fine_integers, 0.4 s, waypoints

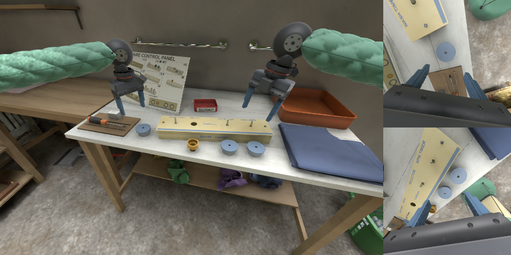R 621 -178 178, 0 18 -98, -69 -71 -13, 82. L 697 294 127, 0 0 -100, -80 61 0, 82. Base. Camera 148 8 438, 81 6 -59, 8 -100 0
62073,-17847,17827,-27584,11082,1042,8213,69748,29436,12747,13935,-28139,-16,8220,0,0,0

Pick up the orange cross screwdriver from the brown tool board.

65840,-12861,26527,-21962,15401,4199,8213,70195,31602,13086,21618,-22865,-56,8220,-5,5,1
